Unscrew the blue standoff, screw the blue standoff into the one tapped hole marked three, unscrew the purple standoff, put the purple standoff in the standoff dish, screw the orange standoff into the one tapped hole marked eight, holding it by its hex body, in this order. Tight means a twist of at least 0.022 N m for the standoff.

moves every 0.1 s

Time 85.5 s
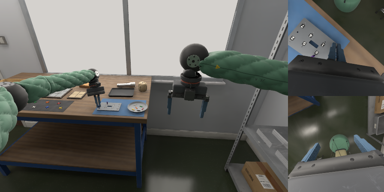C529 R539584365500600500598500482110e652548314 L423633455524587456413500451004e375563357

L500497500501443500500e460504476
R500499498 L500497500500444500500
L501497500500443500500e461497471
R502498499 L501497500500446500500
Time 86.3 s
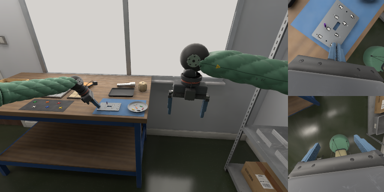C529 R539584366500600500598500482110e653547315 L424633456545587521542500409004e343557333

L500498500501465500500
R501499499 L500497499501466500500
L500497499500467500500
L500498499499467500500
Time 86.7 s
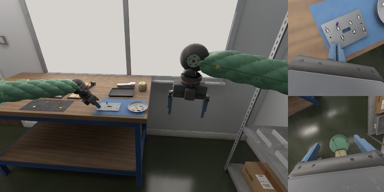C529 R539584366500600500598500482110e653547315 L424633457530586541581500441004e341550331

L501498499500467500500e509502510
L501497499500466500500e510508511
L500498499500465500500
R500499498 L500498499500463501500
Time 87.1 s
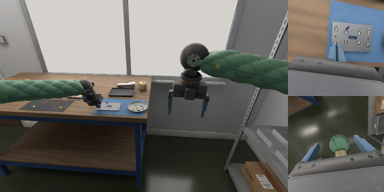C529 R539584366500600500598500482110e653547315 L423632457507587549599500487004e344550333

L501497498500458500500
L501498498500455500500e531499529
L500498499500451500500
L500497498500446501500e546500537
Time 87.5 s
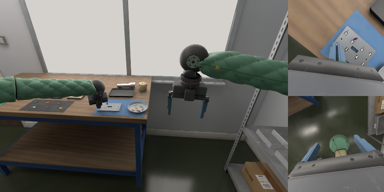C529 R539585366500600500598500482110e653548315 L423634457476587543587500550004e354550342

L500499497500442501500
L501496498500442501500e551507535
L501497497500442500500e550510532
L501495496500446500500
